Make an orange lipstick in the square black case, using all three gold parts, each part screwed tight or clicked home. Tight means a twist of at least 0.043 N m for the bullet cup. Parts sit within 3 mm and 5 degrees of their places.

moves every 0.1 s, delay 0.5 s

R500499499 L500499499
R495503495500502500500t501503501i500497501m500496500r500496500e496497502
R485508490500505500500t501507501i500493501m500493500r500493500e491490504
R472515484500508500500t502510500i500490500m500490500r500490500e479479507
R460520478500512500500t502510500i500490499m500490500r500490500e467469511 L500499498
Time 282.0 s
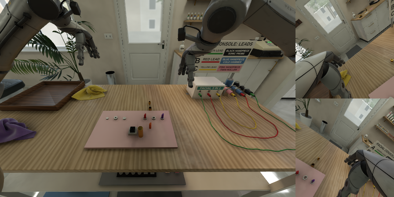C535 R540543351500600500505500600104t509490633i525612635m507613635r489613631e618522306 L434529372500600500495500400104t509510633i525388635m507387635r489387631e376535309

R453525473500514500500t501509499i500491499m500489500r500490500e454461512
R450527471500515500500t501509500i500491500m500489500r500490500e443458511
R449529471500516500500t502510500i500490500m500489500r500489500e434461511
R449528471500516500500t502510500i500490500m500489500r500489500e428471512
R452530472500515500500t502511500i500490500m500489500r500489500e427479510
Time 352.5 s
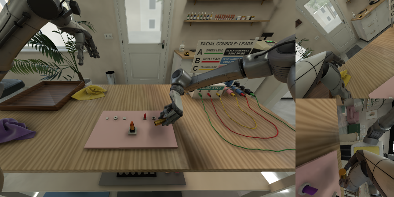C535 R519588332437575479531501405010t515531634i517567635m507547570r489545562e596510315 L434529372500600500495500400104t509510633i525388635m507387635r489387631e376535309

R502499498511500467500e453490504
R502499498511500467500
R503501498511500466500
R502501499511499466500
R502505498511499468500
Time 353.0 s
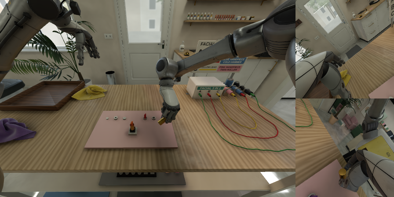C535 R522586333483598494531500405011t515531634i517567635m507548570r489546561e582499314 L434529372500600500495500400104t509510633i525388635m507387635r489387631e376535309

R502511498510500471500
R503516498507500478500
R502519499504500489500
R502516499e496517509
hold
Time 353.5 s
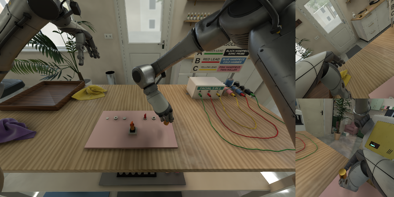C535 R526587334545588515532500405011t515531634i517567635m507548570r489546561e549494314 L435529372500600500495500400104t509510633i525388635m507387635r489387631e376535309

hold
hold
hold
hold
R501504499499500500500
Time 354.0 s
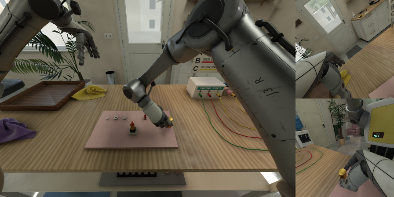C535 R527594334561576520531500405011t515531634i517567635m507548570r489546561e538500315 L435529372500600500495500400104t509510633i525388635m507387635r489387631e376535309

R502508498498500500500
R502508498
R501506499499500500500
R501504499
R501503499
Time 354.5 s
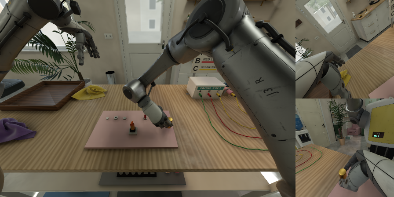C535 R527594334561577520531500405011t515531634i517567635m507548570r489546561e538501316 L435529372500600500495500400104t509510633i525388635m507387635r489387631e376535310

R501502499
hold
R501500499
R501500499
hold
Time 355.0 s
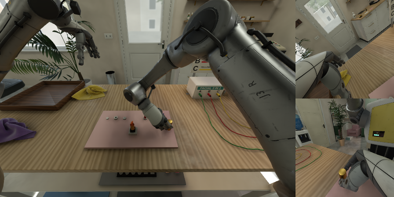C535 R527597333561577518531498405011t515531634i517567635m507548570r489546561e538503318 L435529372500600500495500400104t509510633i525388635m507387635r489387631e376535309

hold
Rt500504499i500497499
Rt500499500i500499500
Ri500501500
Rt500499500
Rt500499500i500501500
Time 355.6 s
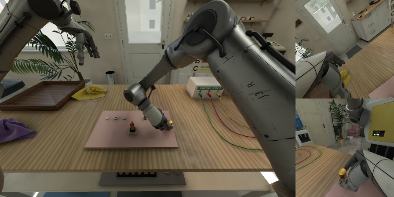C535 R527598333561577518531498405010t515531634i517567635m507548570r489546561e538504318 L435529372500600500495500400104t509510633i525388635m507387635r489387631e376535309

Rt500498500i500501500
Rt499495500i500505500
Rt499493500i500509500m500501503r500499505
Rm500501505r500498507
Rt500498501m500500507r500498507
Ri499502500r500499505
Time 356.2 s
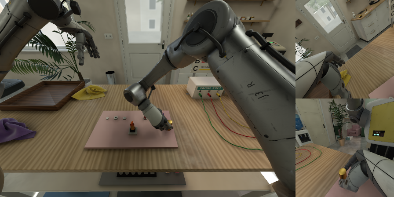C535 R527598333561577518531498405013t515529634i517569636m507548570r489546561e538504318 L435529372500600500495500400104t509510633i525388635m507387635r489387631e376535309

Rm500499505
R501496499m500499503
R501490498
R501483498
R501477499r500500501
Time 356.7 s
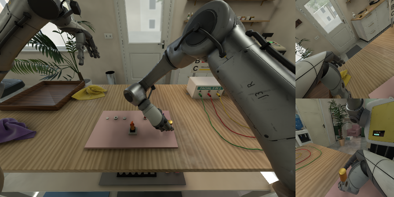C535 R527598333561577518531498405025t514522634i517578636m507549575r489543568e538504318 L435529372500600500495500400104t509510633i525388635m507387635r489387631e376535309

R501472500499500504500
R503468500497500511500
R504469501495500516500
R505476501494500519500
R504486501495500515500
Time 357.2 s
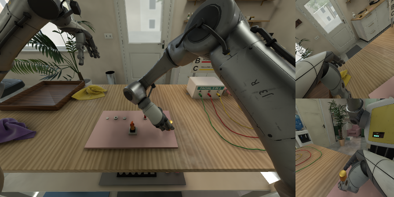C535 R527595333561577518531498405024t514523635i516579636m507547580r489543571e539501317 L435529372500600500495500400104t509510633i525388635m507387635r489387631e376535309

R503494500
hold
hold
hold
hold
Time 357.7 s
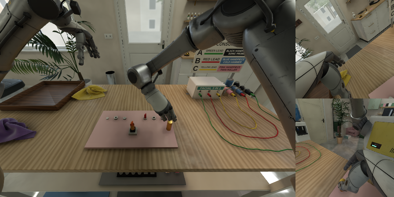C535 R527580334542590513532499405024t514523635i516579636m507547580r489543572e556492313 L435529372500600500495500400104t509510633i525388635m507387635r489387631e376535310

hold
hold
R501500498
hold
hold
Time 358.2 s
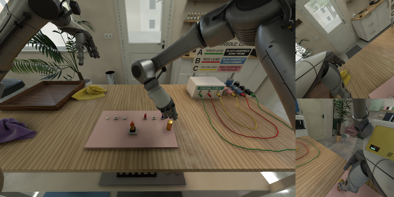C535 R528580334539591512532498405024t514523635i516579636m507547580r489543572e557492313 L435529372500600500495500400104t509510633i525388635m507387635r489387631e376535309

hold
Rt500499499i500501500m500500501
R501499499t499492501i501510502m499501513r500499505
Rt497480501i502520501m498510534r499501525
Rt496473500i505527499m496544550r498529553
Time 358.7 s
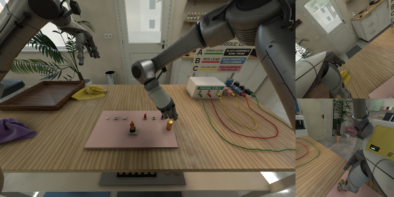C535 R528580334539591512532498405024t514523635i516579636m507547580r489543572e557492313 L435529372500600500495500400104t509510633i525388635m507387635r489387631e376535309

Rt496476498i507522498m498559540r498559552
Rt498486497i506513498m502547518r501559531
Ri504505499m503524501r501537506
Rm502511500r501519498
hold
R501499499500505502500t500502501i500496501m500493501r500497499e501502502
R502500500499513504500t501506501i500492501m500488500r500490500
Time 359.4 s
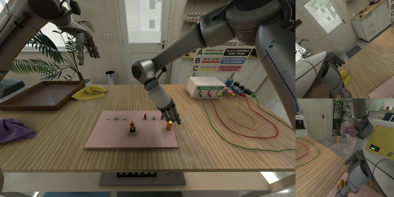C535 R528580334539591512532498405085t510496635i521608636m504585633r487569626e557492313 L435529372500600500495500400104t509510633i525388635m507387635r489387631e376535309

R503500501499523507500t501509501i500490501m500489500r500487500
R504501501500532510500t502510500i500490499m500492499r500489500e541517509
R504501501501538511500t502510500i500491500m500492500r500489500e552517505
R504501501502541512500t502510500i500491500m500490500r500490500e562520501
R503500500504542512500t502510500i500490500m500489500r500489500e564516493
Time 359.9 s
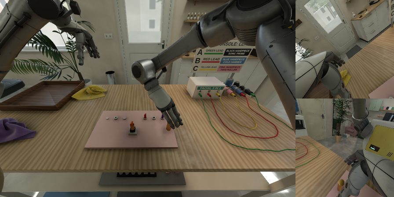C535 R528580334538592510528499404101t509491633i525610636m506607636r488607631e559492313 L435529372500600500495500400104t509510633i525388635m507387635r489387631e376535309

R504501498506542512500t502510500i500490500m500489500r500489500
R504502497507542511500t502510500i500490500m500489500r500489500
R503503497508541510500t502510500i500490500m500495500r500495500
R502505498508535508500t502510500i500495500m500495500r500497500e542499474
R502509498507526506500t500503500i500494500m500496500e529500481
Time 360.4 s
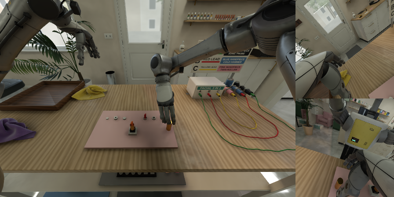C535 R528581334524597494475500403072t511506634i525595636m506593635r488591631e578497314 L435529372500600500495500400104t509510633i525388635m507387635r489387631e376535309

R501509498504516504500t500503500
R501505499502507502500m500499500
Rt500507499i500495499m500498499
Rt500501500i500500499m501500500
R500499498i500501500m500501500
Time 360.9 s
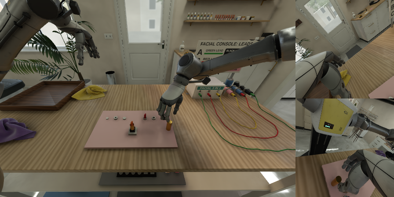C535 R528583334504600496418501442042t514522634i525580636m506580635r488578631e605498303 L434529372500600500495500400104t509510633i525388635m507387635r489387631e375535309

Rm500501500
hold
R499499499
hold
hold
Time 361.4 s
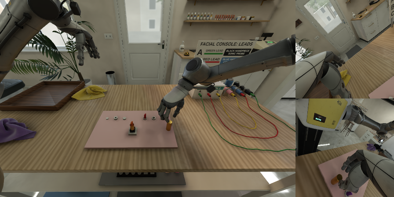C535 R528585334500600500411500455032t515527634i525575635m507576635r488577631e609499300 L434529372500600500495500400104t509510633i525388635m507387635r489387631e376535309

hold
R500508499
R500518499
R501524499
R501523500
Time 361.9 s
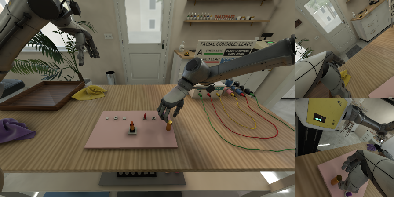C535 R528585334500600500411500455035t514525634i525576636m507576635r488577631e609499300 L434529372500600500495500400104t509510633i525388635m507387635r489387631e376535309

R501522499
R500519499
R501512498
hold
hold
hold
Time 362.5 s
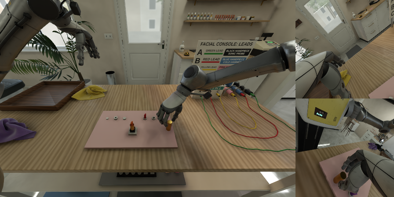C535 R527595334500600499411500455035t514525634i525576636m507576635r488577631e609505304 L434529372500600500495500400104t509510633i525388635m507387635r489387631e376535309

R500499499
hold
R500499500
hold
hold
hold
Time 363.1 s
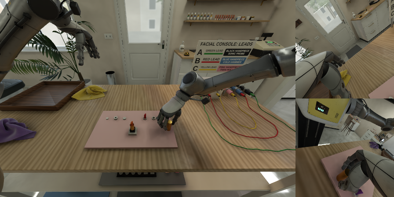C535 R528599334500600500411500455035t514525634i525576636m507576635r488577631e609506305 L434529372500600500495500400104t509510633i525388635m507387635r489387631e376535309

Rt501504500i500496500m500497500r500497500
Rt501505500i500494500m500496500r500495500
Ri500494500m500496500
Rt501504500i500494499m500496500r500495500
Rt501504500i500494499m500496500r500495500
Ri500495500m500496500
Rt500499500i500501500m500496500r500495500
Rm500496500r500495500
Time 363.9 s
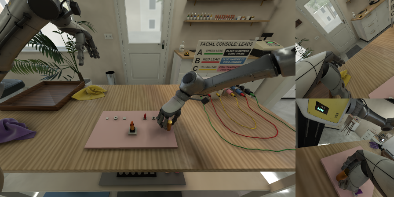C535 R527599334500600500411500455029t515528634i525573636m507574635r488574631e609506306 L434529372500600500495500400104t509510633i525388635m507387635r489387631e376535309

Rm500496501r500495500
Rm500496500r500495500
Rt500505499i500498500m500500499r500499500
Rt501506499m500501499
R500496499i500498500r500501500
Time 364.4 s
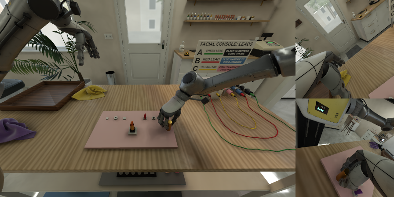C535 R527599334500600500411500455021t515530634i525568635m507567635r489566631e609506306 L434529372500600500495500400104t509510633i525388635m507387635r489387631e376535309

R500491499i499498499m500498499
R500483499r500499500
R501475499t500504499i499497499
R497466498t500504499
R491457498500502500500
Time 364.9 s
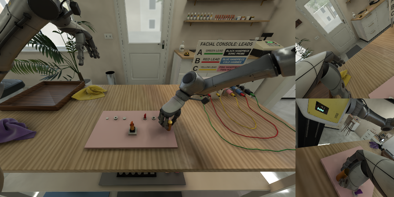C535 R527599334500600500411500455019t515532634i525568635m507567635r489562631e609506305 L434529372500600500495500400104t509510633i525388635m507387635r489387631e376535309

R478457497500504500500t500504500m500498500e485476493
R461465495500507500500t500504499e474477500
R446479492500508500500t500506499e465482509
R438490492500510500500t500507498i500496499m500497499e458487514
R436498492500511500500t500507498e455490516
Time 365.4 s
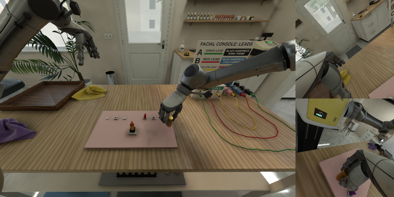C535 R526587334500600500411500455019t516532634i524568635m507566635r489562631e608499301 L434529372500600500495500400104t509510633i525388635m507387635r489387631e376535309

R438500491500511501500t500507498e454492514
R447502492501509501500t500506499
R461504494501507501500t500506499
R478504496t499506499
R492502498501502502500t500507498
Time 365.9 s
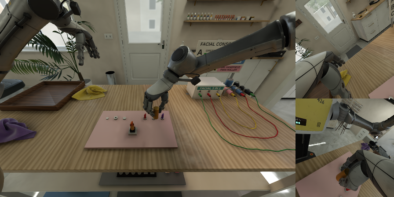C535 R506575332501600500406501465018t516532634i525568635m507566635r489562631e596490302 L434529372500600500495500400104t509510633i525388635m507387635r489387631e376535309

Rt499507498
Rt499507498
Rt499507498
R500500499t499507498
Rt499506498
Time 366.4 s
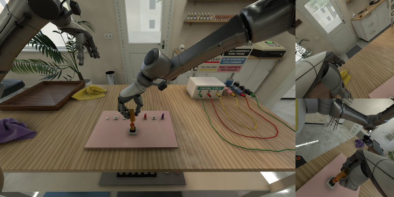C535 R482576329501600499402501479018t516532634i525567635m507566635r489562631e577487307 L435529372500600500495500400104t509510633i525388635m507387635r489387631e376535310

R501500499t499506499
Rt499507499
Rt499507499
Rt499507498
Rt499507498
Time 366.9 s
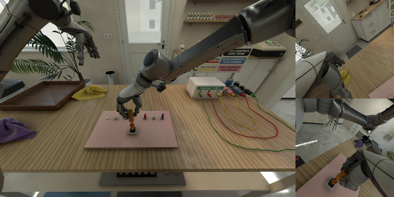C535 R482577329500600500402500479018t516532634i525567635m507566635r489562631e577487307 L435529372500600500495500400104t509510633i525388635m507387635r489387631e376535309

R501501499t499507498
R501509500t499507498
R501517501t499507498
R501519501t499507498
R501515500t499507498
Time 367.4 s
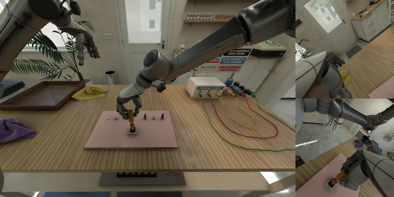C535 R482577329500600500402500479018t516532634i525567635m507566635r489562631e577487307 L435529372500600500495500400104t509510633i525388635m507387635r489387631e376535309

R501510499t499507498
R501507498t499506498
R501504498t499506498
Rt499507498
Rt499507499
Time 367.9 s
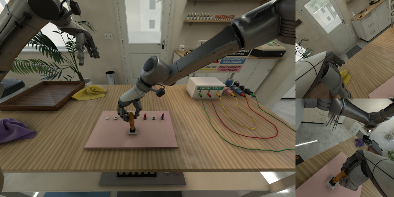C535 R482583330500600500402500479018t516532634i525567635m507566635r489562631e577491311 L435529372500600500495500400104t509510633i525388635m507387635r489387631e376535309

Rt498507499
Rt498507499
Rt498507498
R501498499t498507498
Rt498507498
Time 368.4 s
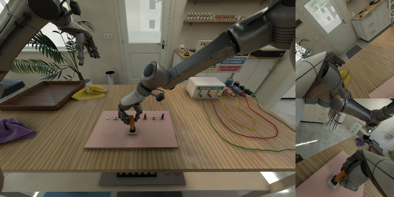C535 R482586330500600500402500479018t516532634i525567635m507566635r489562631e576493312 L435529372500600500495500400104t509510633i525388635m507387635r489387631e376535309

Rt498507498
Rt498507498
Rt498507498
Rt498507498
R502502499t499514496i499492498m500495498
